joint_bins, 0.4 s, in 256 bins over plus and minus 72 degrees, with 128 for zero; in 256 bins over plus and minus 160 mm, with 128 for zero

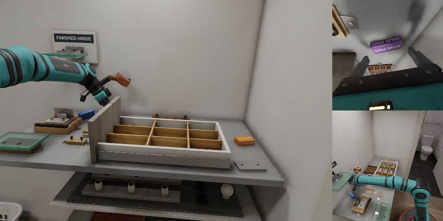R joints -1 11 91 -33 67 78, 819 -95 47, 22 -49 -84, 91 40 0, 109. Base. Camera -139 -471 398, 94 11 -32, 13 -99 3

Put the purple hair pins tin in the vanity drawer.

128 129 131 127 125 130 252 128 128 128
